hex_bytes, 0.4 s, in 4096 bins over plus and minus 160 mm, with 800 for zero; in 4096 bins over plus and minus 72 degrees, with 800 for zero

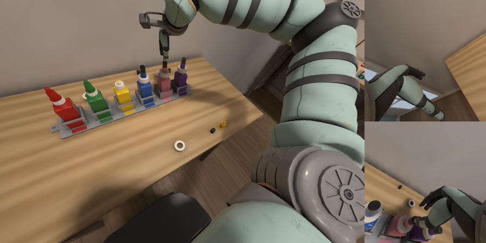R -21 242 427, -1 100 -1, -22 1 97, 27, tips 13 18 104, 18 57 105, 3 57 105. L -488 123 -42, 0 100 0, 77 0 -64, 81, tips 13 10 103, 18 -89 104, 3 -90 105. Base. Camera 407, 14 82 55, 99 -17 0

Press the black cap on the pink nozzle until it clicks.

7FC8017D9800800800DF880A81F802800800800800800800800800800800800800000800800800800800800800800800800800800
